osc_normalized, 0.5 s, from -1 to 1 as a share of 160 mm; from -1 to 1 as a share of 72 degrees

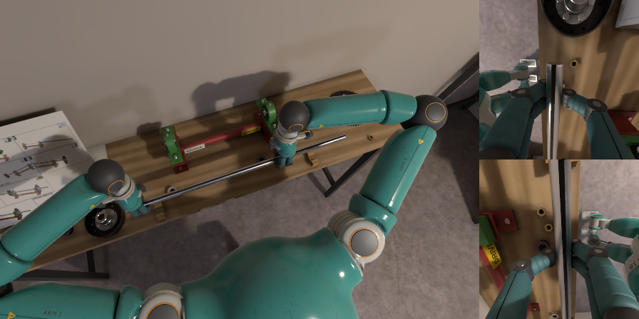R 387 -182 85, -1 2 -100, -100 1 1, 0, tips 0 0 141, 12 4 144, -12 4 144. L 388 251 84, 0 -1 -100, 100 0 0, 0, tips 0 -1 141, 12 -2 144, -12 -2 144. Base. Camera 103 64 841, 39 -16 -91, -35 -94 1

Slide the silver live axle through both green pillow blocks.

[0.057, -0.056, 0.247, 0.001, -0.002, 0.001, 1.00, 0.000, 0.000, 0.000, 0.000, 0.000, 0.000, 0.000, 0.000, 0.000, 0.053, -0.054, 0.247, 0.000, 0.000, 0.000, 1.00, 0.000, 0.000, 0.000, 0.000, 0.000, 0.000, 0.000, 0.000, 0.000, 0.000, 0.000, 0.000]
